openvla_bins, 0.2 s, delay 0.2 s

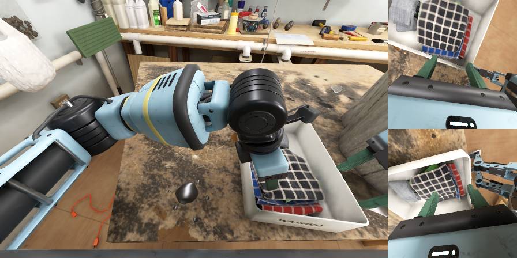R 347 117 312, -19 65 73, -11 73 -68, 70. L 166 93 341, 40 62 68, 2 73 -68, 69. Base. Head 0 47. Camera 481, 0 -68 -73

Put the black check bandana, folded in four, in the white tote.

129 125 124 128 128 128 162 105 116 134 128 123 116 161 128 128 128 128 128
